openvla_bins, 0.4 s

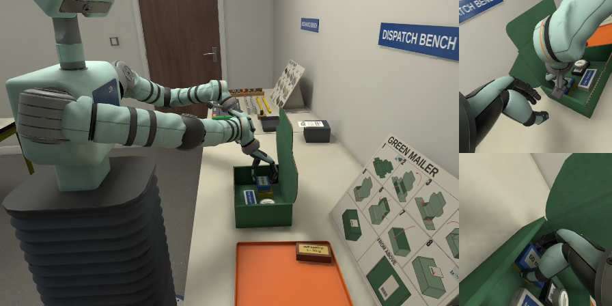R 118 92 1098, -6 97 24, 100 5 4, 39, tips 12 12 104, 18 63 105, 3 64 105. L 49 -59 1160, 5 99 16, -91 -2 41, 25, tips 13 -20 104, 17 -58 106, 3 -58 105. Base. Camera 585, -5 -91 -41

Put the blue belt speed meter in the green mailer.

128 131 130 128 128 128 77 128 123 130 128 132 129 128 128 128 128 128 128 128 128 128 79 128 128 128 128 128 128 128 128 128 128 128 128
